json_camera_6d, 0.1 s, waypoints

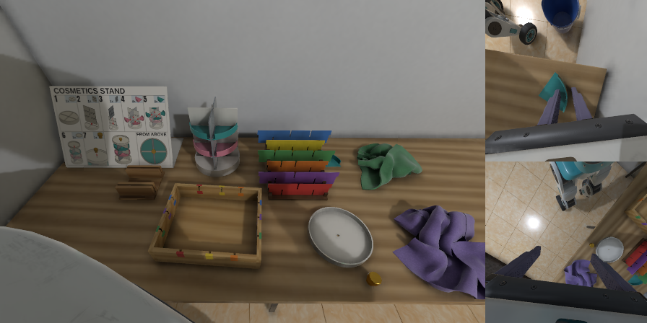R 368 175 164, 0 72 69, -45 -62 64, 128. L -634 261 537, 0 73 69, -96 20 -21, 29. Base. Camera 583, 0 -72 -69
{"right": {"position": [0.368, 0.175, 0.164], "rotation": [-0.891, 0.315, -0.328, -0.455, -0.616, 0.644], "gripper": 0.128}, "left": {"position": [-0.634, 0.261, 0.537], "rotation": [0.292, 0.657, -0.695, -0.956, 0.202, -0.212], "gripper": 0.029}, "base": [0.000, 0.000, 0.000]}

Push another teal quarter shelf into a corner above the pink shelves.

{"right": {"position": [0.368, 0.174, 0.165], "rotation": [-0.889, 0.318, -0.330, -0.458, -0.614, 0.643], "gripper": 0.128}, "left": {"position": [-0.634, 0.260, 0.536], "rotation": [0.286, 0.665, -0.690, -0.958, 0.194, -0.210], "gripper": 0.004}, "base": [0.000, 0.000, 0.000]}
